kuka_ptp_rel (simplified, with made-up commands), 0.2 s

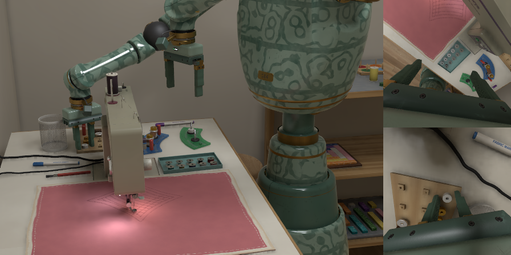R joints 46 27 -32 41 68 -90 -62, 525 -400 20, 0 0 -100, 100 -7 0, 34. L joints 107 0 -116 90 -97 76 -117, 409 -43 252, 0 0 -100, 0 -100 0, 110. Torso joints 400. Base. Camera 1397 1222 696, -59 -74 -33, -78 63 -2

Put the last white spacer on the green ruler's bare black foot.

R: PTP_REL {A1 -0.13, A2 0.10, A3 0.03, A4 0.28, A5 0.07, A6 -0.15, A7 0.13}
